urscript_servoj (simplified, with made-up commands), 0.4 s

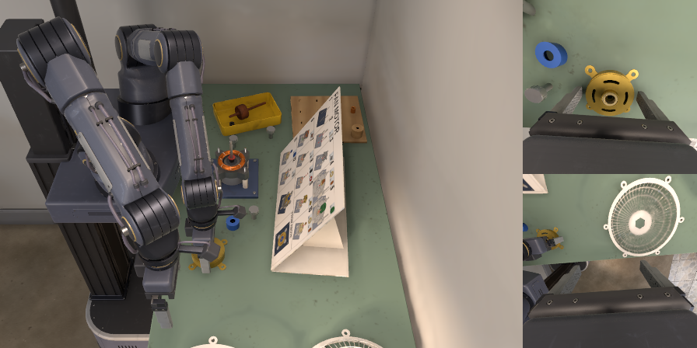R joints 21 1 -37 101 -12 62 -53, 231 -542 256, 0 0 -100, 0 -100 0, 110. L joints -62 82 4 72 -18 46 79, 262 -282 20, 0 0 -100, 0 -100 0, 102. Torso joints 580. Base. Camera 402 -1026 1086, 0 69 -73, 100 0 0
right: servoj([0.3591, 0.0171, -0.6407, 1.7608, -0.2021, 1.0782, -0.9283])
right: rq_move(0)
left: servoj([-1.0879, 1.4235, 0.0733, 1.2550, -0.3157, 0.8068, 1.3702])
left: rq_move(19)
set_torso([0.580])
set_base([0.000, 0.000, 0.0000])

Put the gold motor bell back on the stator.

left: servoj([-1.0877, 1.4241, 0.0737, 1.2572, -0.3155, 0.8020, 1.3704])
left: rq_move(145)
